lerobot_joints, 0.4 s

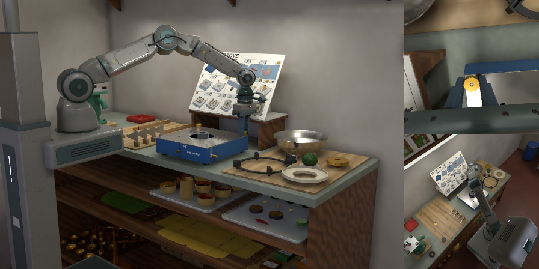R joints 21 61 -22 64 22 60 44, 617 -351 89, -1 1 -100, -100 -4 1, 25. Torso joints 517. Base. Camera -854 -1405 508, 73 64 -23, 66 -75 0
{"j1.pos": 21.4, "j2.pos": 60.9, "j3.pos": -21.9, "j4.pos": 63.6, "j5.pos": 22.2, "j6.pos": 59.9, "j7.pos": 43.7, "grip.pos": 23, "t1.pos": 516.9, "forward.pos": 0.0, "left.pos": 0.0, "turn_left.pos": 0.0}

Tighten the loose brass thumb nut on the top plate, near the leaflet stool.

{"j1.pos": 20.9, "j2.pos": 61.2, "j3.pos": -22.9, "j4.pos": 63.4, "j5.pos": 23.4, "j6.pos": 60.2, "j7.pos": 48.5, "grip.pos": 0, "t1.pos": 517.0, "forward.pos": 0.1, "left.pos": 0.0, "turn_left.pos": 0.0}
